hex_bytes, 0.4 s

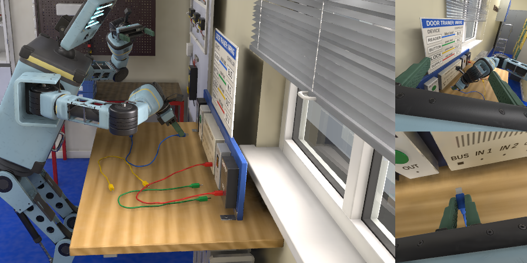R -44 671 1799, 57 82 9, 17 -1 -99, 15. L -238 320 2039, 57 7 -82, -82 15 -56, 110. Base. Camera 764, 1 35 94, 100 -4 0

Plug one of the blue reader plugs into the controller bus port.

8EF8509BD7C180F85AFFF800800800800800800000800800800
